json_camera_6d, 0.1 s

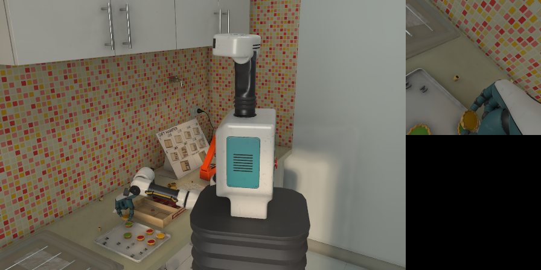R -343 358 1560, 2 96 29, -91 -11 41, 20, tips 15 22 124, 15 70 125, 7 44 68, -10 41 60, -22 40 54. Base. Camera 860, -2 -96 -29
{"arm": {"position": [-0.343, 0.358, 1.560], "rotation": [-0.421, 0.268, -0.866, -0.907, -0.109, 0.407], "gripper": 0.020, "thumb": [0.015, 0.022, 0.124], "index": [0.015, 0.070, 0.125], "middle": [0.007, 0.044, 0.068], "ring": [-0.010, 0.041, 0.060], "little": [-0.022, 0.040, 0.054]}, "base": [0.000, 0.000, 0.000]}

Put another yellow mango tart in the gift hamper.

{"arm": {"position": [-0.307, 0.329, 1.594], "rotation": [-0.249, 0.282, -0.927, -0.968, -0.056, 0.243], "gripper": 0.005, "thumb": [0.016, 0.027, 0.124], "index": [0.015, 0.066, 0.124], "middle": [0.007, 0.044, 0.067], "ring": [-0.010, 0.041, 0.060], "little": [-0.021, 0.040, 0.055]}, "base": [0.000, 0.000, 0.000]}
